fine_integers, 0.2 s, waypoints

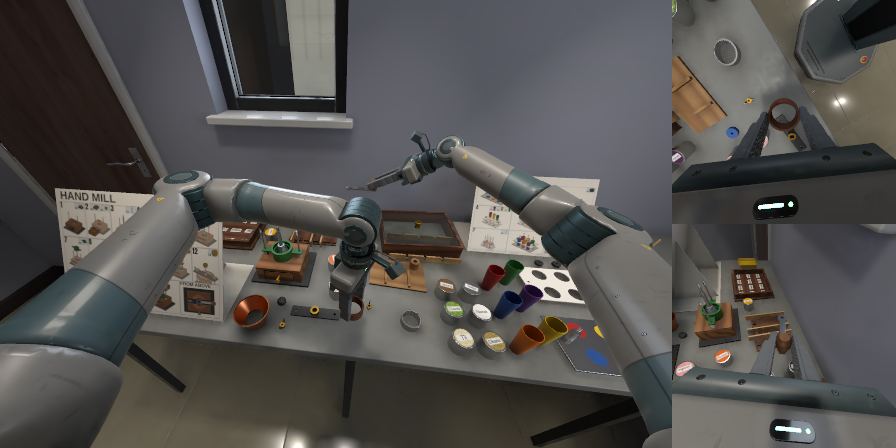R 854 -52 270, 32 76 -57, 92 -39 0, 27. L 462 -1 139, 0 1 -100, -89 45 0, 57. Base. Camera 144 7 639, 78 8 -62, 10 -100 0
85419,-5246,26980,-20047,-13347,-10459,2691,46162,-83,13853,-16461,26731,112,5734,0,0,0

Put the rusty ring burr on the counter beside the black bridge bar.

85397,-5231,27021,-20040,-13346,-10467,19,45788,-379,7068,-15538,27325,4,4751,3,-11,0
